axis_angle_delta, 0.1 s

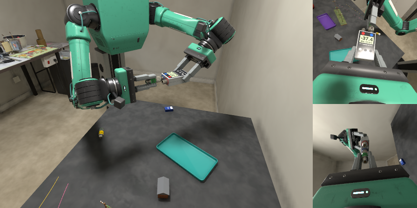R 637 -234 285, 26 96 -1, 16 -5 -99, 20. L 676 -128 290, -19 -72 -66, -97 25 0, 55. Camera 1036 -575 538, -62 56 -56, 66 75 1

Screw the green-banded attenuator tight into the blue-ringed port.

right position: 0.0 0.1 0.0; rotation: 0.63 0.78 -0.02 0.1; gripper: 3.4
left position: 0.0 0.0 0.0; rotation: 0.91 -0.29 -0.28 0.1; gripper: 4.5
